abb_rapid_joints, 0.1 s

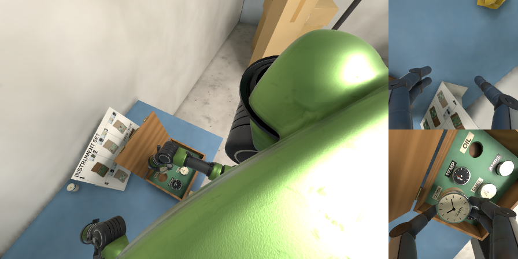R joints -25 -20 114 21 -61 146, 350 -59 157, -1 -1 -100, -58 -81 1, 53, tips 0 -35 145, 12 36 146, -12 34 147. L joints -10 -38 130 -50 -71 -101, 299 287 215, 20 15 -97, 51 83 23, 81, tips 0 49 146, 12 -49 147, -12 -48 147. Torso joints 816. Base. Head -43 62. Camera 77 -44 1003, 34 -32 -88, -69 -73 0
T_ROB_R: MoveAbsJ [-25.0,-19.7,114.2,20.8,-60.7,145.8], vmax, fine, tool0;
T_ROB_R: g_MoveTo 52.9;
T_ROB_R: Set_thumb [0.0,-35.3,144.5];
T_ROB_R: Set_index [11.5,35.8,146.5];
T_ROB_R: Set_middle [-11.5,33.5,146.5];
T_ROB_L: MoveAbsJ [-10.5,-38.3,130.4,-50.1,-70.6,-101.3], vmax, fine, tool0;
T_ROB_L: g_MoveTo 80.6;
T_ROB_L: Set_thumb [0.0,49.3,145.8];
T_ROB_L: Set_index [11.5,-48.5,146.6];
T_ROB_L: Set_middle [-11.5,-48.4,146.6];
Set_torso [815.9];
Set_base [0.0,0.0,0.0];
Set_head [-43.3,62.1];

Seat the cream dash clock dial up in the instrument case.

T_ROB_R: MoveAbsJ [-32.4,-18.2,107.6,18.2,-53.3,151.1], vmax, fine, tool0;
T_ROB_R: g_MoveTo 38.3;
T_ROB_R: Set_thumb [0.0,-9.3,137.5];
T_ROB_R: Set_index [11.5,11.9,140.5];
T_ROB_R: Set_middle [-11.5,10.6,140.6];
T_ROB_L: MoveAbsJ [-8.5,-38.4,130.3,-50.8,-70.2,-101.0], vmax, fine, tool0;
T_ROB_L: g_MoveTo 80.3;
T_ROB_L: Set_thumb [0.0,49.2,145.8];
T_ROB_L: Set_index [11.5,-48.9,146.9];
T_ROB_L: Set_middle [-11.5,-48.0,146.6];
Set_base [0.0,0.1,0.0];
